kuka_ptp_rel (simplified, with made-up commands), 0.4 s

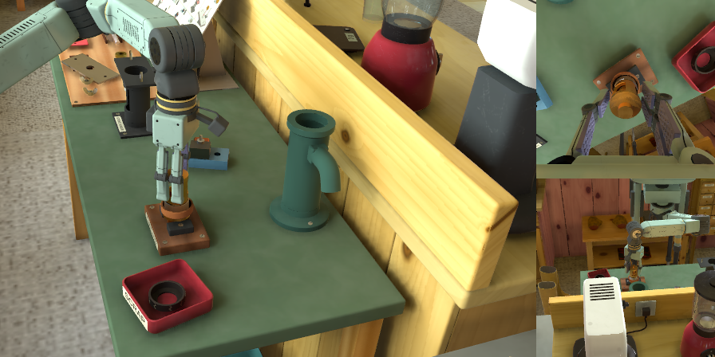R joints -34 112 77 106 66 95 -47, 639 -180 105, 0 0 -100, -48 -88 0, 51. Torso joints 545. Camera 495 -1085 718, 27 79 -54, 96 -27 8

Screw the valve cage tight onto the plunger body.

PTP_REL {A1 -0.20, A2 0.68, A3 0.29, A4 0.09, A5 -0.53, A6 -0.51, A7 -47.65}
